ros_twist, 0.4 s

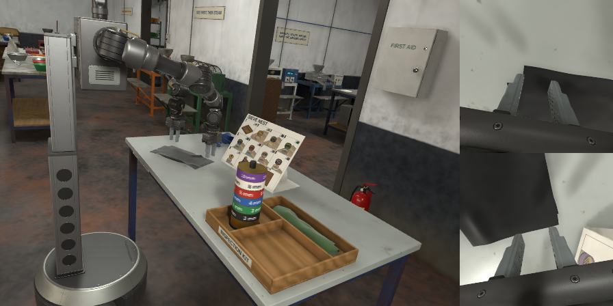R 581 -96 51, -1 0 -100, 89 45 -1, 36. L 468 178 51, 0 0 -100, 45 -89 0, 36. Base. Camera -119 -1567 654, 46 82 -34, 89 -45 12

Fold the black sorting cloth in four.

right_twist: {linear: {x: 0.007, y: 0.006, z: -0.012}, angular: {x: 0.00, y: -0.01, z: 0.05}}
right_gripper: {position: 0.033}
left_twist: {linear: {x: 0.006, y: -0.008, z: -0.016}, angular: {x: 0.00, y: 0.01, z: 0.09}}
left_gripper: {position: 0.036}
cmd_vel: {linear: {x: 0.000, y: 0.000}, angular: {z: 0.000}}
